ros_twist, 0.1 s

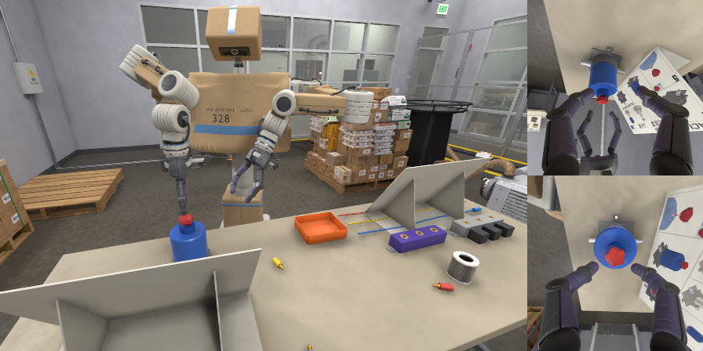R 460 -100 218, -1 0 -100, 94 34 -1, 48, tips 0 -33 146, 0 32 147. L 387 49 220, 39 -42 -82, 74 68 0, 62, tips 0 40 146, 0 -39 147. Base. Camera 1030 152 540, -93 -5 -37, -5 100 0

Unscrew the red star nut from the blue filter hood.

right_twist: {linear: {x: -0.002, y: -0.001, z: -0.115}, angular: {x: 0.00, y: 0.00, z: 0.00}}
right_gripper: {position: 0.049}
right_thumb: {thumb_x: 0.000, thumb_y: 0.000, thumb_z: 0.000}
right_index: {index_x: 0.000, index_y: 0.000, index_z: 0.000}
left_twist: {linear: {x: 0.000, y: 0.000, z: 0.000}, angular: {x: 0.00, y: 0.00, z: 0.00}}
left_gripper: {position: 0.063}
left_thumb: {thumb_x: 0.000, thumb_y: 0.000, thumb_z: 0.000}
left_index: {index_x: 0.000, index_y: 0.000, index_z: 0.000}
cmd_vel: {linear: {x: 0.000, y: 0.000}, angular: {z: 0.00}}
